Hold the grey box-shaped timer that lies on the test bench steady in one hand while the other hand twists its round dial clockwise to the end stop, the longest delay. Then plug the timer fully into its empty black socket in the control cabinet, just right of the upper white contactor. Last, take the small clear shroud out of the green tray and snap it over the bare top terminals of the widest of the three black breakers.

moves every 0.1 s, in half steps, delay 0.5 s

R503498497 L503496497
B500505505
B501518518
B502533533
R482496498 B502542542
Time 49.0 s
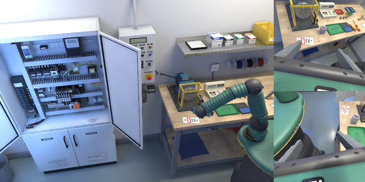C537 R745772566427562471456490589110e792678526 L610766538531565569593495463110e653677492

B501542541
B501532531
B501515515
L525486499
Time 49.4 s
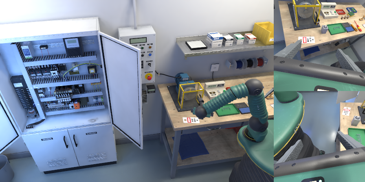C537 R737772566428561467452490587110e782678529 L603764532526566571595497468110e646677488

hold
hold
hold
hold
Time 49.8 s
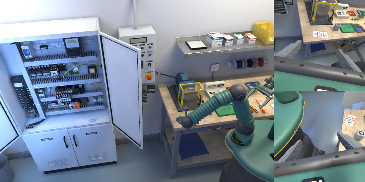C537 R706771565434564461443491582110e763678534 L576768518522565573597493476110e631677480

hold
hold
hold
hold
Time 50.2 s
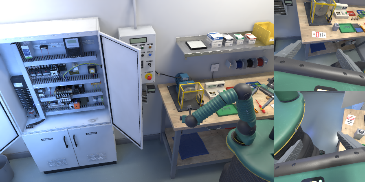C537 R716772567431561461444490582110e765678534 L586764520520566573597496476110e634677480

hold
R508498499 B500500500
Re522502500
Re538504502
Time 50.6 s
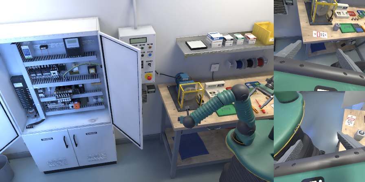C537 R711772566433562461443491582110e764678534 L581766519521565573597495476110e632677480

Re544506502
Re544510502
Re548512502
Re553516505 L504496499
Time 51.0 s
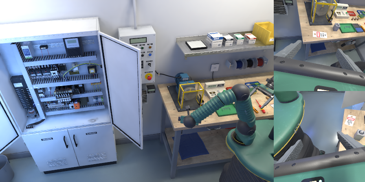C537 R712772566432562461444490582110e765678534 L582766519521565573597495476110e632677480

Re558518505
Re562524505
R503498497e566530508
Re568536510
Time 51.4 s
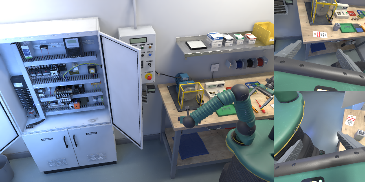C537 R711772566432562460443491582110e775680534 L582766519521565573597495476110e632677480

Re569544511
Re569550511
Re565556513
Re562562514
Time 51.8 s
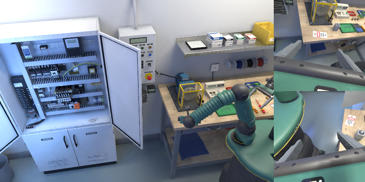C537 R711772566432562461444491582110e788685535 L582766519521565573597495476110e631677480

Re558568516
Re554572517
Re549576519
Re542580520
